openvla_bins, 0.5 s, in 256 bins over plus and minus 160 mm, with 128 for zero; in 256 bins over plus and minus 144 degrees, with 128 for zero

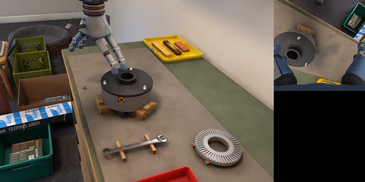R -125 -90 737, -5 83 56, -75 -40 53, 126, tips 18 -100 128, 18 101 129, -18 101 129, -18 -101 129. Base. Camera 483, 4 -83 -56

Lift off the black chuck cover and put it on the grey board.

156 134 119 126 151 144 255 128 142 139 128 113 137 128 113 138 128 142 138 128 128 128
